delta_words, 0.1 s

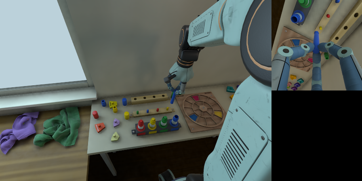R 186 453 416, 1 100 1, -15 -1 99, 10, tips 0 -14 146, 10 6 146, -11 6 146. Base. Camera 661, 0 74 67, 100 0 0

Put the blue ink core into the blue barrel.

R right 7 up 9 near 46 tipnear 1 close 10t500508496i489494494m511494494 B500500500
